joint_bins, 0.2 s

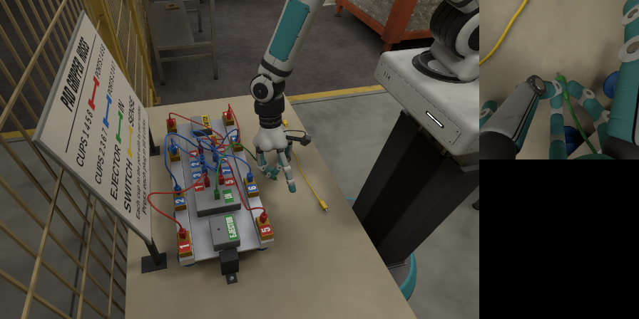R joints 10 44 119 37 30 -34, 465 6 36, -7 31 -95, 98 -15 -13, 5, tips 0 0 142, 99 -32 140, 13 11 145, -12 10 145, -98 -32 140. Torso joints 806. Base. Camera 695 518 668, -16 -67 -73, -97 22 1

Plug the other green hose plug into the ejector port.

128 128 128 128 128 128 0 128 126 129 129 128 127 132 130 130 125 130 130 126 127 127 128 128 128 128
